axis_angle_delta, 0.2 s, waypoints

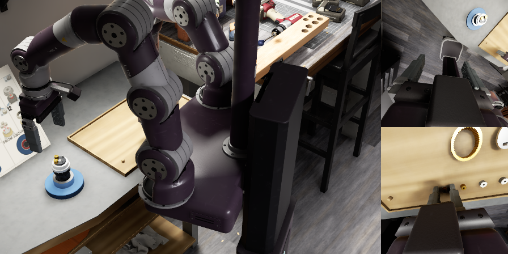R 322 -296 25, -1 0 -100, -32 -95 0, 27. L 371 183 399, 0 0 -100, 0 -100 0, 94. Base. Camera -344 1052 1309, 28 -71 -64, -93 -36 -1

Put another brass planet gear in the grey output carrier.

right position: -0.1 0.0 0.1; rotation: 0.31 -0.33 -0.89 0.4; gripper: 0.0
left position: 0.0 0.0 0.0; rotation: -0.28 -0.96 0.01 0.1
base: 0.0 0.0 0.0
